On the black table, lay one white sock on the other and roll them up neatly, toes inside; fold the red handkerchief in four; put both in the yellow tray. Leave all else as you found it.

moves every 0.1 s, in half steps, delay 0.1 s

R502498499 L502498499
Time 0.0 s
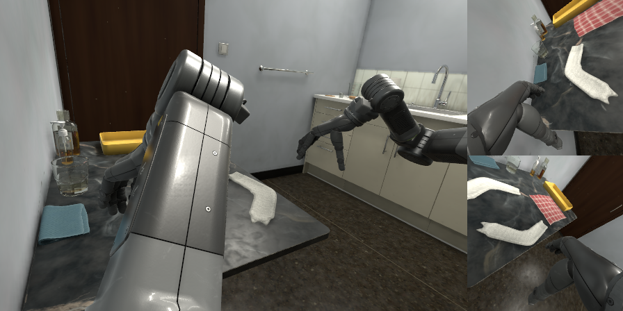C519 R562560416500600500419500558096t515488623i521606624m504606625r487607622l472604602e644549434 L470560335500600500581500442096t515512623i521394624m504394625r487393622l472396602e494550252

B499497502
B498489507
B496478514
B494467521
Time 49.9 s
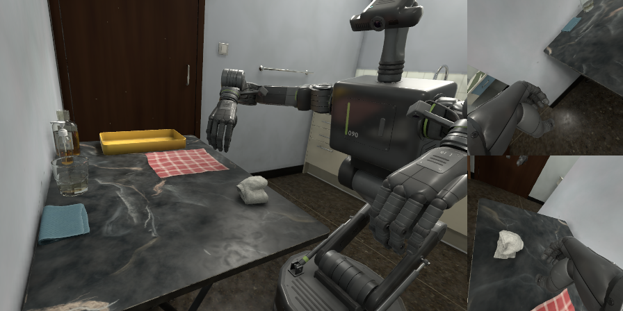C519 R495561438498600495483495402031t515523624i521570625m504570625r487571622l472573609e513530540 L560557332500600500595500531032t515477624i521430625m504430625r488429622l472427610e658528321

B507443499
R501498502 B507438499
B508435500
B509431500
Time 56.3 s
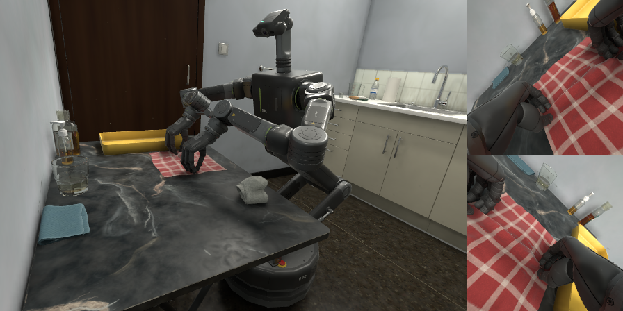C519 R446589497500600500420500440005t515534625i521556626m504554626r487554622l472555609e444545588 L469589455500600500593500537007t515465624i521443625m504444625r487450622l472447610e550550410

Rt501506500i500494500m500494500r500495500 Lt500495500i500505500m500504500
Rt501507500i500494499 Lt500495500i500505500m500504500
Rt501505499i500497499m500498499 Lt500493500i500506499m500505500
Rt501511497i499495498m500496498 Lt500492499i500507498m500505500
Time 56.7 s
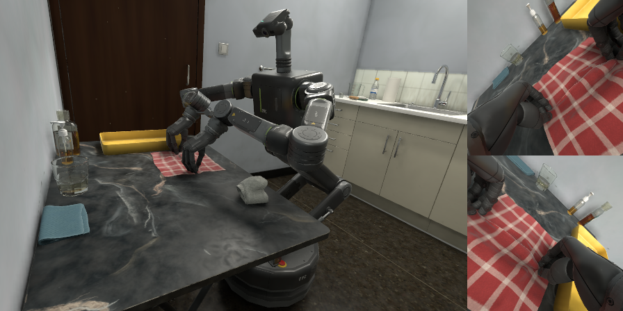C519 R446588497500600500420500440000t514537626i521551626m504549626r487548622l472549609e444545588 L469589455500600501593500537000t515462625i522447626m504448625r487453621l472451609e550550410

Rt502515495i499493498m500495498 Lt500495499i499504499m500501500
Rt502517494i499493497 Lt501490497i499507498m500502499
Rm501495498 Lt501485495i498509497m500503498
Lt502483494i499510496m500504498
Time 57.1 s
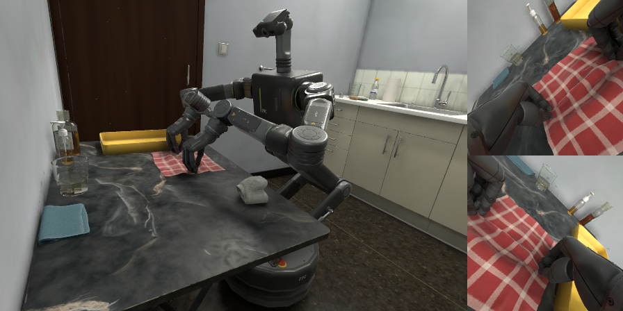C519 R446588497500600500420500440000t514541625i521548625m503548626r487547622l472549609e444545588 L469588455500600500593500536000t515461626i522448626m504449626r487453621l472451609e550550410

R501498502t502512496m501496498 L504500499
R502474501 L504474499e498482494
R504446499 L505446496e493468492
R510424499501500498500e490456486 L512424497499500498500e493458490
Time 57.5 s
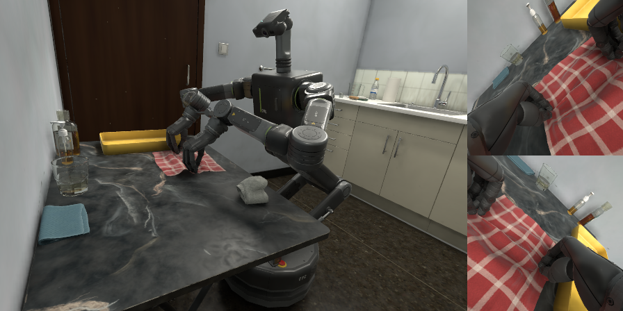C519 R446588497500600500420500440000t514543624i521550625m504547626r487547622l472549609e444544588 L469588455501600501593499537000t515460625i522448626m504449626r487453621l472451609e550549410

R521422500505500494500 L521422502502500493500
R537424506511498486500 L536422508506500486500
R553428511515498479500 L553428516510498476500
R568432518521498473500t501503499i500498499m500502499r500504500l500504500 L569432522512498469500
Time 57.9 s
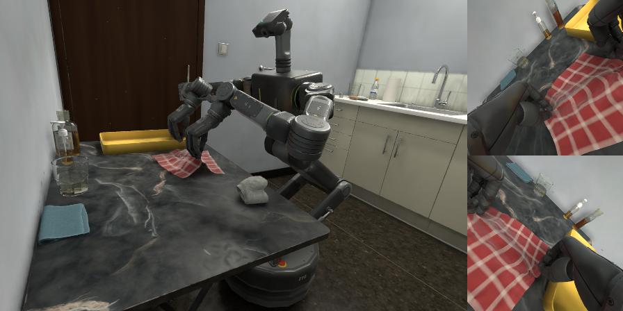C519 R450574497504600503420505440000t514543624i521550625m504547626r487547622l472549609e442536585 L473574455504600502593495537000t515460625i522448626m503449626r487453621l472451609e548541408

R575434522525498470500e496452459 L578434525515498464500e494444493
R580434523526498467500r500503500e498430463 L583434526516500462500e502420491
R575438522523498470500e500414473 L578438525514498463500e510408491
R550458515517498480500t501503499e502436485 L553458518509498474500e507436494
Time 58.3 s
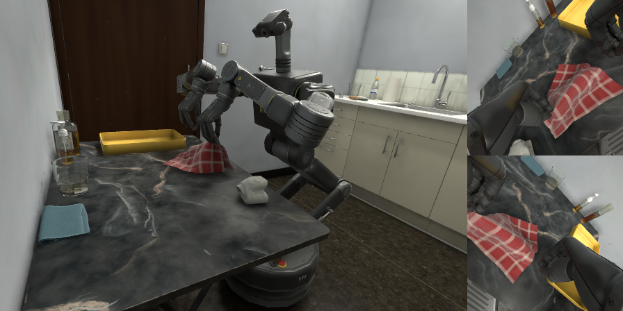C519 R464561501522596517424528441000t514543624i521551626m504549625r487551622l472553609e441527578 L488561460526596511589472536000t515460625i522448626m503449626r487453621l472451609e548531407

R523480508e502468493 Le503470497
Ri500497499
hold
Rt501502499
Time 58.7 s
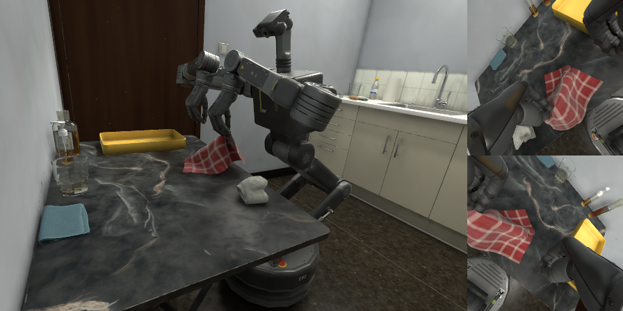C519 R471556503530592525428539443000t514543624i521552626m504549625r487551622l472553609e441518576 L495556462536592515585461536000t515459625i522448626m503449626r487453621l472451609e549522406

R502498501
hold
hold
hold
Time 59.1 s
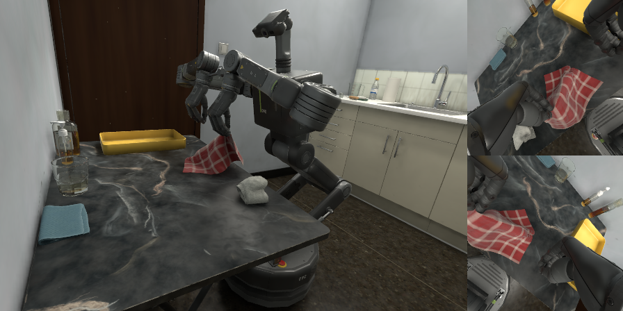C519 R471556503530592525428539443000t514543624i522552626m504549625r487551622l472553609e441518576 L495556462536592515585461536000t515459625i522448626m503449626r487453621l472451609e549522406

Ri500498499
hold
hold
R499512482493494506500t500500499i499500500m500502500r500502500l500502500 L507504496499500502500
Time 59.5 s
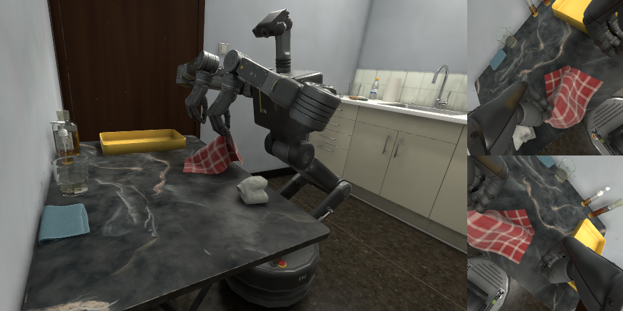C519 R471556503530592525428539443000t514543624i522552626m504549625r487551622l472553609e441518576 L494556462536592515585461536000t515459625i522448626m503449626r487453621l472451609e549522406

R497528461487488512500t500491500i501508501m500508500r500509500l499509501 L514512492499500504500
R497538447484484517500t500481501i500517501m499522503r500517501l500517500 L517516487497500505500
R496538445484484517500t500479501i500518500m500515500r500519500l501513500 L517516487497500505500
R494536445482484518500t500485500i499514499m500513499r500513500l501511499 L515516487498500507500
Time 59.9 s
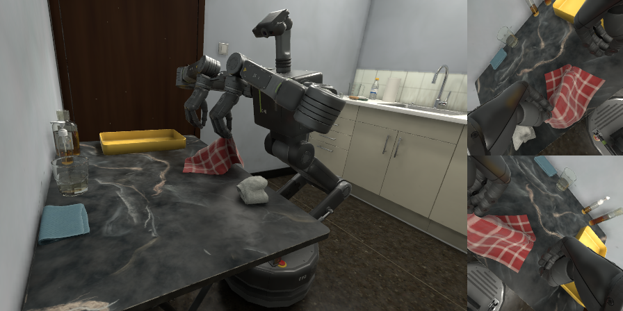C519 R470560497523595520429531436007t514536624i522558626m504558626r487559622l471561610e441521573 L496558460534593514586463536000t515459625i522448626m503449626r487453621l472451609e552524405

R495538447480484516500m501505498l500507499 L518518489498500507500
R496538449480484516500t500498500 L518518489
R496538449482484516500t501501501i499500500l500503500 L518516489497500505500
R495538447482484516500 L515516487497500505500
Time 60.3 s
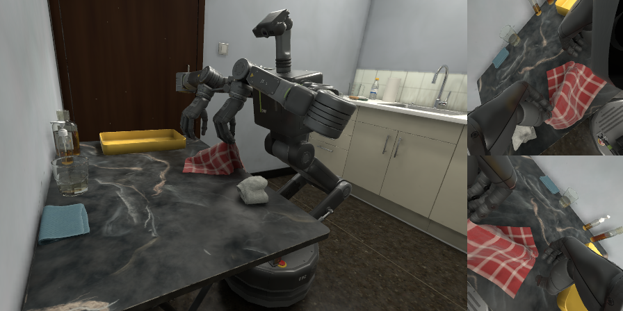C519 R468568486511599511434515426035t514521624i521572625m504570625r487572622l472573609e442526568 L499562458530594513587467536000t515459625i522448626m503449626r487453621l472451609e558526404

R494536452481486514500 L515514487497500505500
R497524470486490510500 L510510493
R499508488493496504500
hold
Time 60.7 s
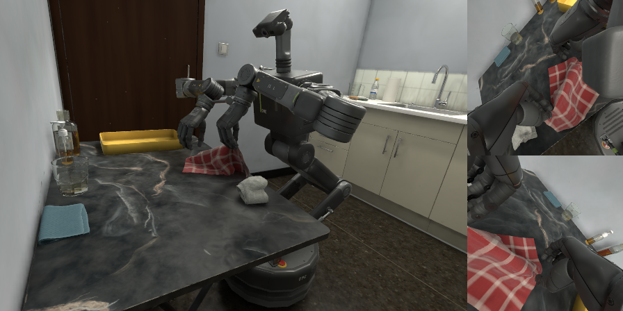C519 R466575476501600501441501419033t515523625i521571625m504571625r487572622l472574609e442531566 L502565455528595512588470537000t515459625i522448626m503449626r487453621l472451609e563527402

hold
hold
R508514500500502500500t500495500i500505500m500505501r500505500l500504500e502502493
R514528498500504500500t500493500i500506500m500507501r500507500l500506500
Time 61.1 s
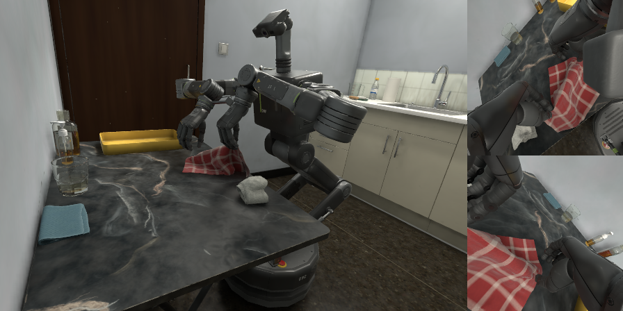C519 R466575475501600500441500419033t515523625i521571625m504571625r487572622l472574609e442532566 L502565455528595512588470537000t515459625i522448626m503449626r487453621l472451609e564527402

R517538495500504500500m500506500
R515538496500504500500
R510536497
R506534500
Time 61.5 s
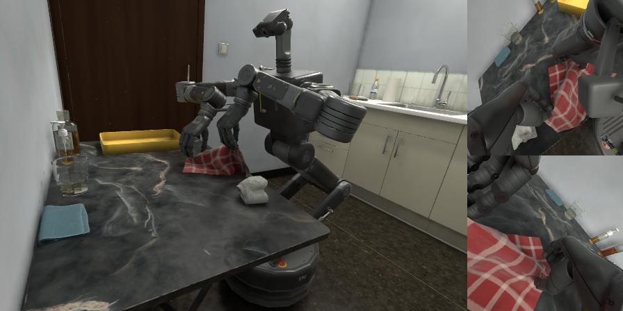C519 R469582474501600500439500421046t515516625i521577625m504577625r487578622l472580609e443535563 L502565455528595512588470537000t515459625i522448626m503449626r487453621l472451609e564527402

R503534503
R501532502
R501522502
R501508502
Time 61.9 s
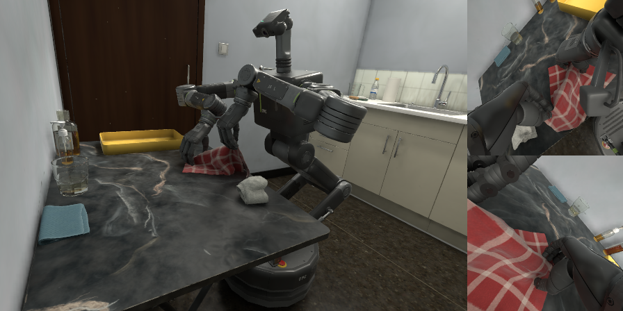C519 R470589474501600500439500421046t515515625i521577625m504577625r487578622l472580609e444539563 L502565455528595512588470537000t515459625i522448626m503449626r487453621l472451609e564527402

hold
Rt500505500i500497500m500498501r500497500l500497500
Rt500508500i500495500m500496501r500494500l500495500
Rm500496500
Ri500495500m500495500r500494500l500495500
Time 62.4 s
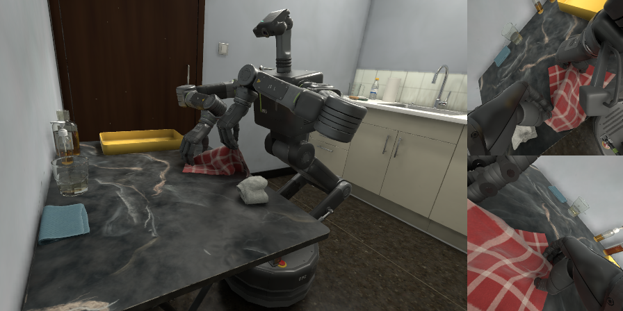C519 R470589474500600500439500421043t515518625i521575625m504576625r487576622l472577609e444539563 L502565455528595512588470537000t515459625i522448626m503449626r487453621l472451609e564527402

Rt500506500i500495500m500495500r500494500l500495500
Ri500495500r500494500l500495500
Rt501506499i500495500m500495500r500494500l500495500
Rt501507499i500495500m500495500r500494500l500495500
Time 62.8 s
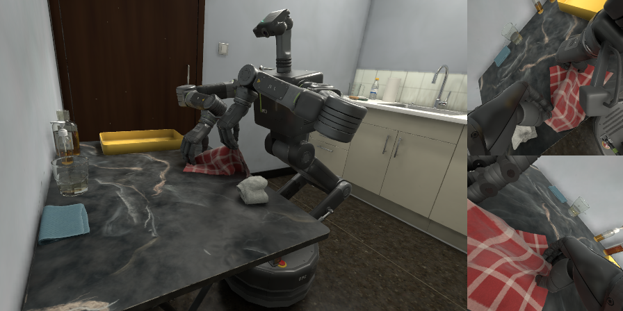C519 R470589474501600500439500421032t514523625i521569625m504570625r487568622l472571609e444539563 L502565455528595512588470537000t515459625i522448626m503449626r487453621l472451609e564527402

Ri500495500r500494500l500495500
Rt500504500i500495500m500496500r500494500l500495500
Rt500503500i501495500m500496500r500494500l500495500
Rt500503500i501495500m500496500r500494500l500495500
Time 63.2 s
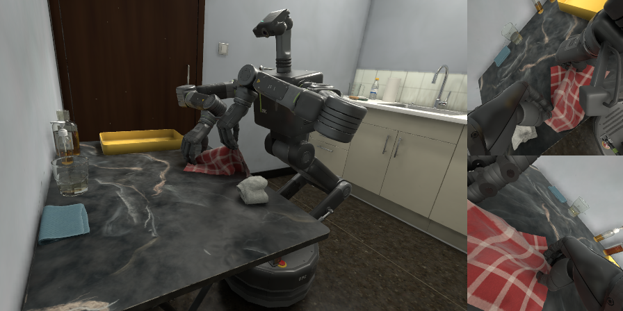C519 R469589474500600499439500421020t515529624i520563625m504565625r487561622l472565609e444540563 L502565455528595512588470537000t515459625i522448626m503449626r487453621l472451609e564527402

Rt500504500i500495500m500496500r500494500l500495500
Rt500504500i500495500m500496500r500494499l501494500
Rt500504500i500495500m500496500r500494499l501494500
Rt500504500i500495500m500496500r500494500l500494500
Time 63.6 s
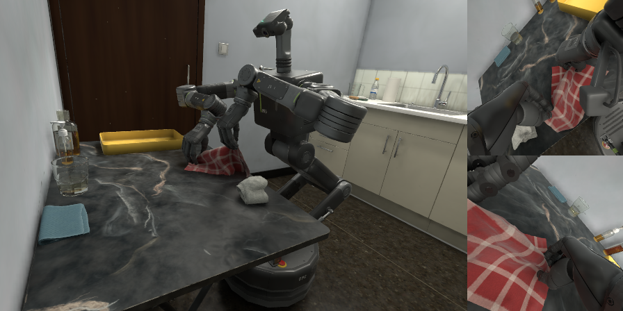C519 R470589474500600499439500421012t515532624i521557625m504560625r487554622l472559609e444540563 L502565455528595512588470537000t515459625i522448626m503449626r487453621l472451609e564527402

Rt500505500i500495500m500496500r500495500l500495500
Rt500505500i500495500m500496500l500495500
Rt500505500i500495499m500496500l500495500
Rt500505500i500495499m500496500
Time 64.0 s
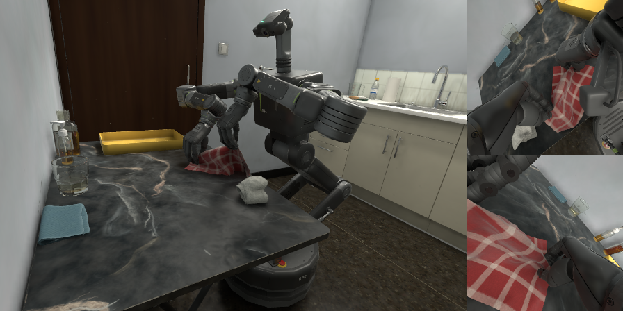C519 R470589474500600499439500421002t515536624i521552626m504555625r487548622l472552609e444540563 L502565455528595512588470537000t515459625i522448626m503449626r487453621l472451609e564527402

Rt500503500m500496501
Rt500501500m500495500
Rt500501499m500494499
Rt500507498m500499499
Rt501513496i499493497m500498498
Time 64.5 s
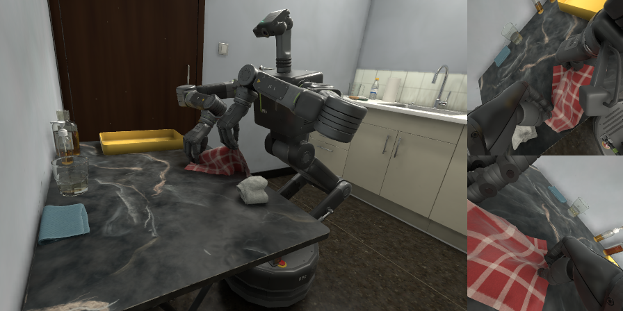C519 R469589474500600500439500421000t515536625i522550626m504550626r487547621l472549609e444539563 L502565455528595512588470537000t515459625i522448626m503449626r487453621l472451609e564527402

Rt501518494i499491496m500498498
R501502504t501519494i498490496m500496498
R501486504
R501466502i498490496e496476499
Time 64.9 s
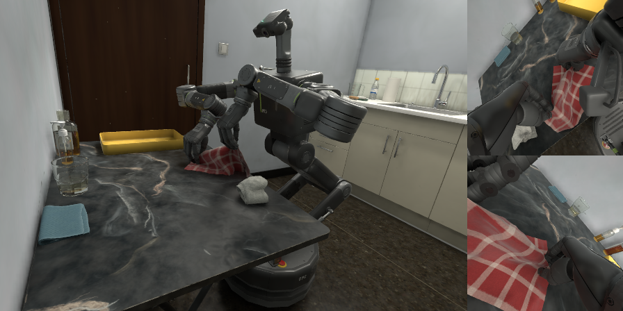C519 R470589474501600500439500421000t515538625i521551626m504551625r487547621l472549609e444539563 L502565455528595512588470537000t515459625i522448626m503449626r487453621l472451609e564527402

R501450502e495466497
R501446502
R501464504
hold
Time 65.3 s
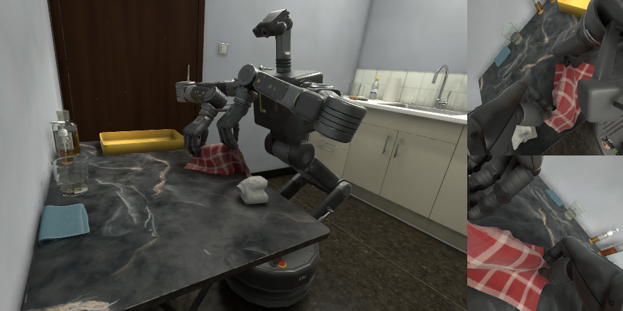C519 R470580474501600500439500421000t515539625i521551626m504551625r487547621l472549609e443534562 L502565455528595512588470537000t515459625i522448626m503449626r487453621l472451609e564527402

hold
R501498502
hold
R502490514503504497500 L499496504
R502478537508510493500 L494490508502500499500
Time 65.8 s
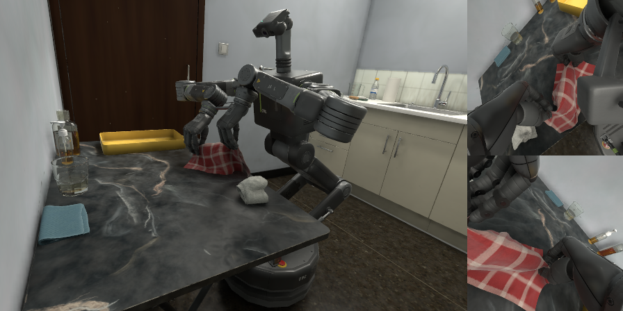C519 R470580474501600500439501421000t515539625i521551626m504551625r487547621l472549609e443534562 L502565455528595512588470537000t515459625i522448626m503449626r487453621l472451609e564527402

R502466556513516488500 L489484514501500498500
R503462566516516485500 L487482514501500496500
R505462565516516485500 L487482514501500496500
R505460565516516485500 L487482514503500495500
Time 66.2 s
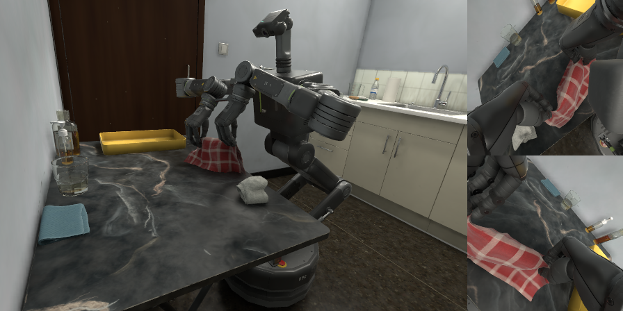C519 R470574485509599508432512428000t515539625i521552626m504551625r487547621l472549609e442530566 L500562457529595512587468537000t515459625i522448626m503449626r487453621l472451609e560526403

R503458562518516484500 L486482517503500495500
R503454560518514482500e496468528 L484478517503500495500
R504452557517512480500 L483476520503500495500
R504450555517510478500 L483474520502500493500
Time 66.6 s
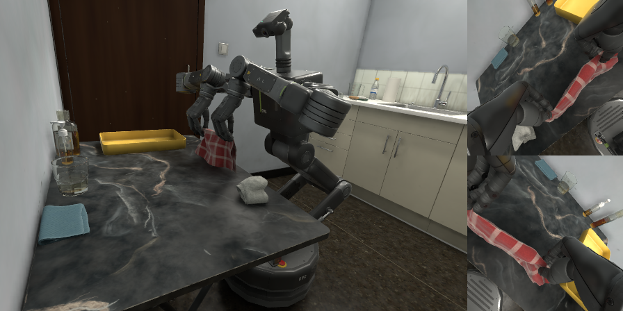C519 R472566496521596517427527437000t515539625i521552626m504551625r487547621l472549609e441526572 L497559459533593514586464536000t515459625i522448626m503449626r487453621l472451609e555525404

R503458545516508483500 L486480517
R501476525 L492488509
hold
L502498501
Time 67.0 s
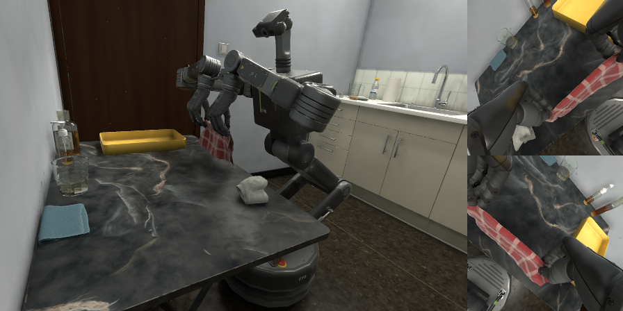C519 R472559504531592524428539443000t515540625i521552626m504550625r487547621l472549609e441522576 L494556462535592515585462536000t515459625i523448626m503449626r487453621l472451609e549523406

hold
hold
hold
hold
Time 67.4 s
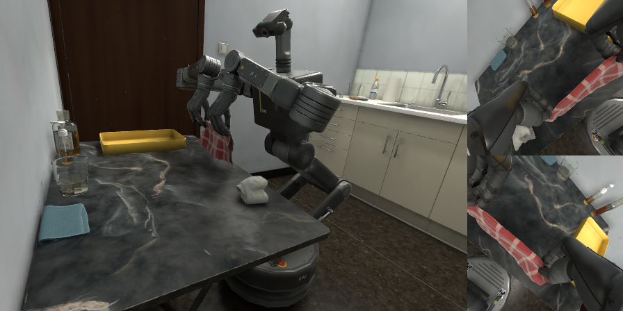C519 R472559503531592524428539443000t515540625i521552626m504550625r487547621l472549609e441522576 L494556462535592515585462536000t515459625i523448626m503449626r487453621l472451609e549523406

hold
hold
hold
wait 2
R483518490504500493500 L483520490504500491500
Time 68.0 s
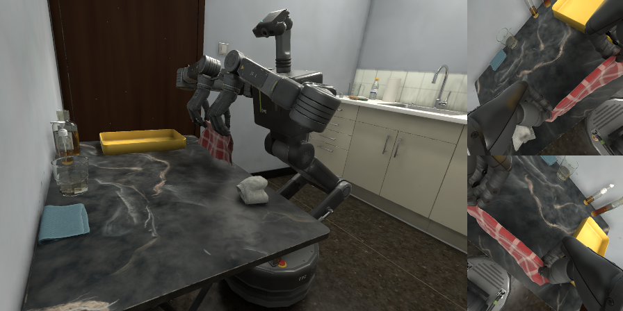C519 R472559503531592524428539443000t515540625i521552626m504550625r487547621l472549609e441522576 L494556462535592515585462536000t515459625i523448626m503449626r487453621l472451609e549523406

R462536478509500487500 L461540480506500484500
R447546470513500486500 L445554470507500481500
R444542466509500489500 L440548467506500486500
R445538468506500492500 L442542467503500489500
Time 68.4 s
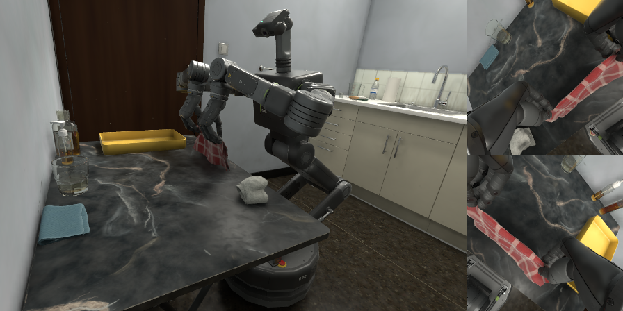C519 R465566499538588530431548445000t515540625i521552626m504550625r487547621l472549609e441525574 L487563458544588519581452534000t515459625i523448626m503449626r487453621l472451609e546526408

R445536470505500494500 L443538469502500493500
R445534470505500496500 L440538467503500495500e469510515
R445534468503500497500 L440540467503500495500
R447536468501500498500 L442542467
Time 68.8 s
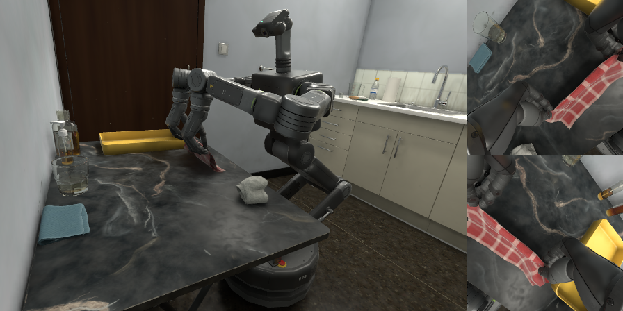C519 R455573493541585533433553447000t515540625i521552626m504550625r487547621l472549609e442529569 L476571452549585521578447533000t515459625i523448626m503449626r487453621l472451609e540530411

R447538470501500496500e506510471 L443544469501500496500
R450540473503500495500 L445546468501500496500
R448542473505502494500 L445546470503500495500
R450544473 L447548470501500496500
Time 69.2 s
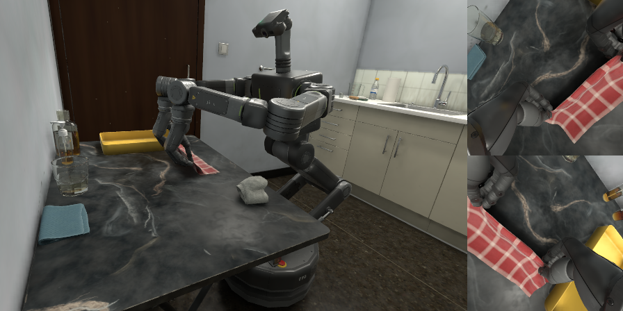C519 R444581487544583535435556448000t515540625i521552626m504550625r487547621l472549609e443531563 L465580445552582522576443532000t515459625i523448626m503449626r487453621l472451609e533532415

R455540474501500498500 L450544471501500498500
R470524482t501509496i500494498m500501499r500504501l499505500 L467526480t501492497i498505498m501499499r500496501l499495501
R485506492499500502500t500498499i500507501m500509500r500511501l499511501 L485506492499500502500t500503499i499494500m500491500r500489501l499488501
R496494501t500490499i500512499m500514500r500514500l500517500 L498494499t500511499i499488500m500486500r500485501l501486501
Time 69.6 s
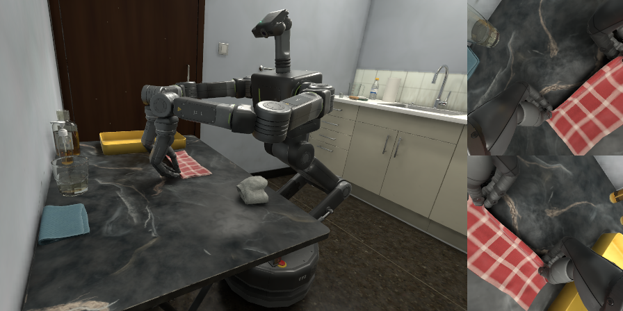C519 R436587482546581536437558449000t515539624i521552626m504551625r487549622l472551609e445534556 L456587441554581523575441531000t515459625i522448626m504448626r487451622l472449609e526536420

R499490502497500505500t500488500i500514500m500513501r500517501 L500492500497500505500t501513499i499485500m500487499r500489500l500488500
R498492501i500511499r500510499l501507499 L498492501i499490499m500492500r500492499
R499492498i500504499l501504500 L498492501t500505500i500496499m500497500r500495499l500494499
R500494500498500501500 Lr500496500
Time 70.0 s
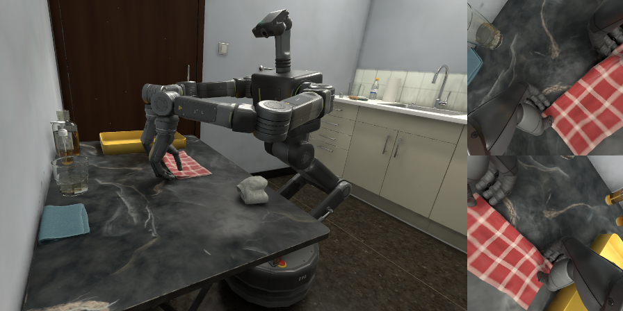C519 R436586482544583535435556449022t515529624i521566626m504565625r487566622l472566609e445534556 L456586440552582522576443532022t515471624i521434625m504434625r487437621l471435610e526535420

Ri500499500l500502500
hold
hold
R492470494493502510500t500497500i500503500m500504500r501503500l500504500 L494470493493502512500t500503500i500497500m500497500r500496500l500497500
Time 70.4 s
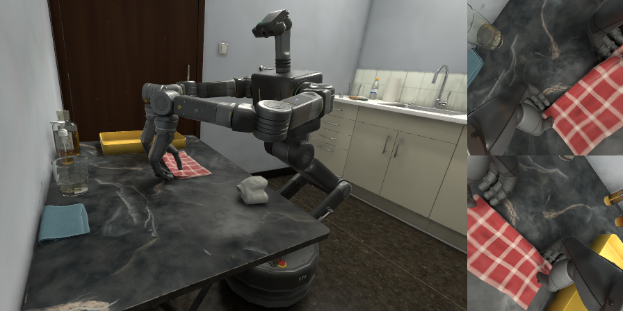C519 R436586482544583534435556448023t515528624i521566625m504565626r487566621l472568609e445534557 L455586440552582522576443532023t515472624i521434625m504434625r487434622l472432609e526535420

R484444488485506519500t500492500i500509500m500509500r501509500l500509500 L488444487490504524500
R486430487482514524500t500490500i500511500m500511500r500511500l500511500 L499430484489512528500t500508500i500492500m500492500r500491500l500492500e531468472
R498444492487522518500t500492500 L519442486492522521500t500503500i500498500m500498500r500498500l500497500
R508454493492530515500 L537454485494530516500t500507500i500494500m500494500r500494500l500493500
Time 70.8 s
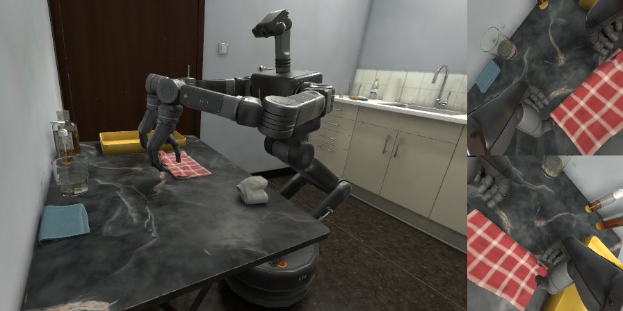C519 R433577480536590525426543448040t515520624i521575625m504575626r488575621l472577609e444530559 L454577437541590515585456530033t515477624i521429625m504429625r487428622l472427609e530532417

R515462494495536510500e499476498 L548462486498536513500t500502500i500498500m500498500r500499500l500498500
R519464494495540510500 L554464486499538511500t500508500i500492500m500492500r500493500l500493500
R522468496496540509500 L557466488498540509500t500502500i500498500m500498500r500498500l500499500
R522476496497540511500 L557472488500538508500t500507500i500494500m500494500r500493500l501495500
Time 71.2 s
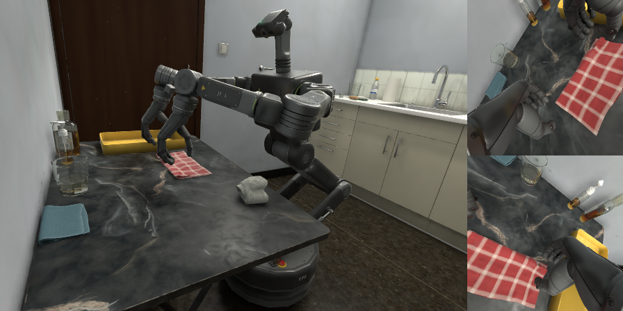C519 R435570478533593513413535466044t515517624i521577625m504577626r487578621l472579609e443525560 L463570434535593504593464510044t515482624i521424625m504424625r487424622l472421609e540529410

R522484496498540509500 L558480485501538510500t500502500i500498500m500499500r500498500l501498500
R521496494498538509500 L558488485501538510500t500507500i500493500m500493500r500493500l501495500
R521502494498538509500 L558494485501540510500t500502500i500498500m500498500r500499500l500498500
R524506495499540511500 L556498486503540510500t500507500i500494500m500493500r500494500l500493500
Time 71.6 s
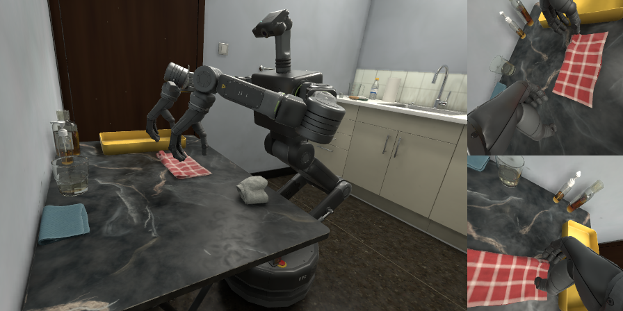C519 R439568476529596503405529489044t515517624i521577625m504577626r487578621l472579609e444524557 L473567431529596495595471486054t515487624i521419625m504419625r487418622l473417609e553529405

R524508495499540511500e510496470 L556498486503538510500t500502500i500499500m500499500r500499500l500497500
R522508496501540510500e512486469 L556498486505538509500t500507500i500493500m500493500r500493500l500494500
R521508494501538510500e515476464 L556498486505538509500t500501500i500498500m500499500r500498500l500499500
R521508494503540510500e518472461 L556500486504538507500t500506500i500493500m500493500r500493500l500495499
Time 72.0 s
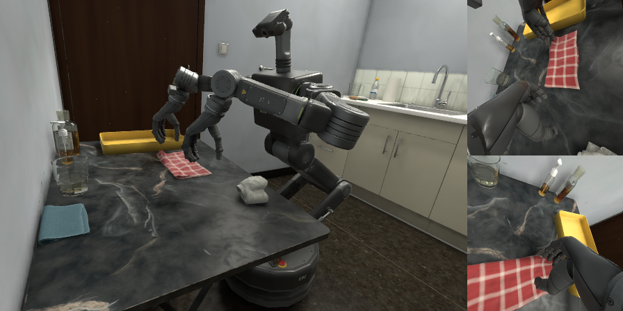C519 R443570475522597496404523515044t515517624i521577625m504577626r487578621l472579609e446523552 L484567427520597491589478461064t514492624i521414625m504414626r487414622l473411609e566531402

R521510494503540510500e519472459 L556500486505538509500t501502500i500499500m500498500r500498500l500499500
R522508496503540510500e522474454 L556498486505538509500t501507500i500493500m500493500r500493500l500494498
R522508496505538509500e524474455 L558498483506538507500t500502500i500499500m501499500r500498500l500499500
R521508494505538509500e528476452 L556498486506538507500t500507500i500493500m501493500r500493500l500494498
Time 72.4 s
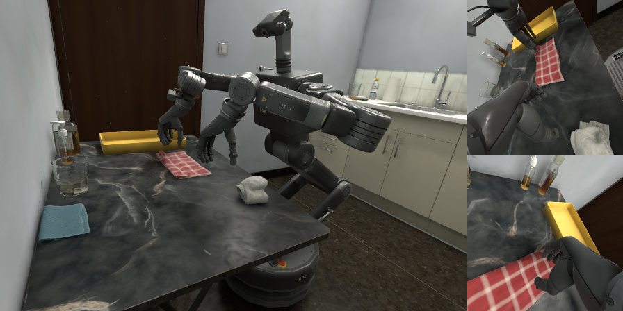C519 R447572473514599493410516540044t515517624i521577625m504577626r487578621l472579609e449518545 L494568424512599490578484439074t515497624i521409625m503409626r487408622l472407608e579532401

R521508494505538509500e531480449 L556498484508538506500t500502500i500498500m500498500r500498500l500498499
R521508494507540508500e532490453 L556500484508540506500t500507500i500493500m500493500r500493500l500494497
R521506494507540508500 L556498484508540506500t500502500i500498500m500498500r500498499l500497499
R521510494507540508500 L556500486508538506500t500507500i499493500m500493500r500493499l499493497
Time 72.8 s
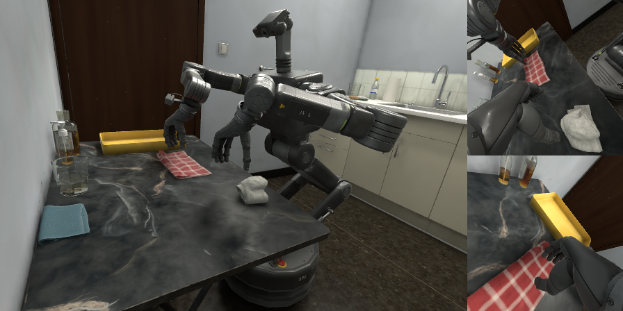C519 R450574471507600494423509563044t515517624i521577625m504577626r487578621l472579609e454514536 L505568420505600493560491420085t515503624i522403625m504403626r487403622l473405607e588531402

R522510491506538507500 L556498484508538506500t500503500i499498500m500497500r500498500l499496498
R521508492508538506500 L555498482509538504500t500506499i500495499m500494499r500494500l499495497
R521508494507536504500e537510456 L552498485509536502500l500497498
R513506496506524505500e528502469 L535500490506524500500
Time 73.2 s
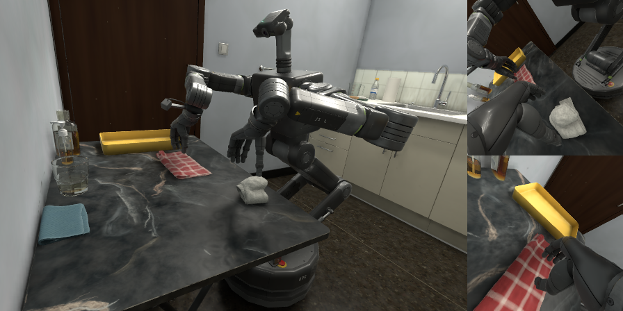C519 R454576469501600498441502581044t515517624i521577625m504577626r487578621l472579609e461517527 L515568417500600498538498407095t515508624i521398625m504398625r487397622l472401605e595530403

Re516496483 L514498498
R499498502500502500500 L503498503500502500500
L499496504
R501498504
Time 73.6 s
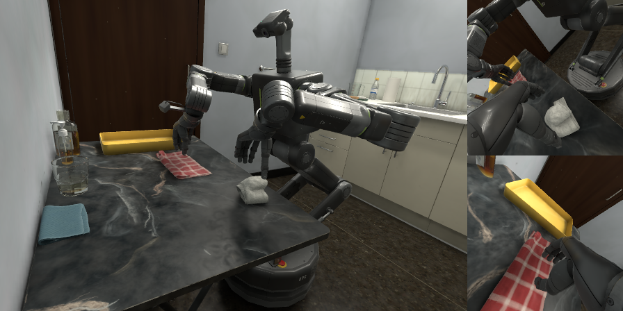C519 R455577469500600500448500585044t515517624i521577625m504577626r487578621l472579609e464517524 L518568416500600500531500405096t515510624i521396625m504396625r487396622l473400605e597530404

R503508503 L501514502
R503526503 L503542503
R501540504e501536496 L506566505
R499542504e499544498 L506570505
